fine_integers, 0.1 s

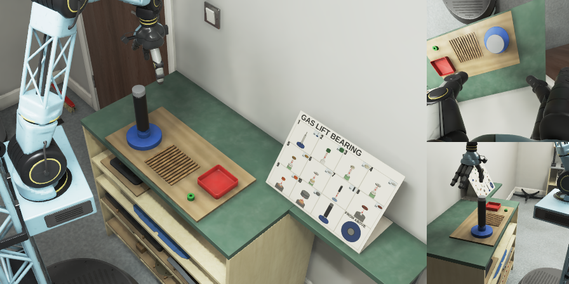R 541 305 1138, 0 0 -100, 7 100 0, 127, tips 0 -77 176, 30 123 158, 0 73 178, -30 123 158. Camera 26 -1191 2269, 33 64 -69, 89 -45 0
54126,30517,113774,1118,31380,17,12659,0,-7695,17606,3034,12338,15825,0,7294,17805,-3034,12338,15825

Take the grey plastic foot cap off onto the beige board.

53332,30493,113758,3305,31225,13,11260,0,-7095,17606,3034,12508,15706,0,6194,17805,-3034,12508,15706
